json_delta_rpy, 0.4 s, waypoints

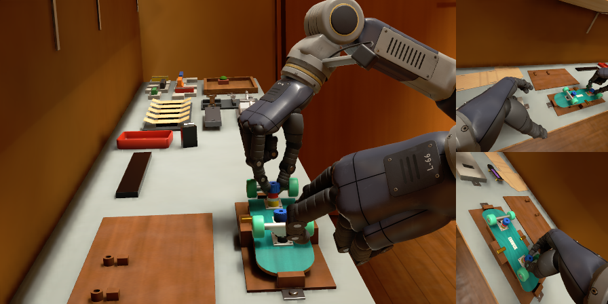R 499 -163 61, 0 0 -100, 82 58 0, 4, tips 15 34 124, 16 61 125, 6 44 65, -10 41 58, -22 41 52. L 411 154 121, 10 -70 -71, -99 -14 0, 92, tips 15 7 124, 24 -100 125, 7 -100 126, -10 -40 66, -22 -39 59. Base. Camera 466 702 331, 11 -96 -26, -99 -10 -3

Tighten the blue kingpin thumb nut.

{"right": {"position": {"x": 0.3, "y": -0.4, "z": 0.1}, "rotation": {"roll": -0.5, "pitch": -0.2, "yaw": -51.3}, "grip": 0.00, "thumb": {"thumb_x": 2.2, "thumb_y": 13.7, "thumb_z": -4.2}, "index": {"index_x": 1.9, "index_y": -13.1, "index_z": -4.2}, "middle": {"middle_x": 0.0, "middle_y": 1.0, "middle_z": -2.9}, "ring": {"ring_x": 0.0, "ring_y": 1.1, "ring_z": -1.5}, "little": {"little_x": -0.1, "little_y": 1.3, "little_z": -1.6}}, "left": {"position": {"x": 0.2, "y": 0.2, "z": -0.1}, "thumb": {"thumb_x": 0.1, "thumb_y": 0.3, "thumb_z": 0.0}, "index": {"index_x": -0.1, "index_y": -0.3, "index_z": -0.1}, "ring": {"ring_x": 0.0, "ring_y": 0.1, "ring_z": 0.0}, "little": {"little_x": 0.2, "little_y": 0.0, "little_z": 0.1}}, "base": {"forward": 0.0, "left": -0.1, "turn_left": 0.0}}
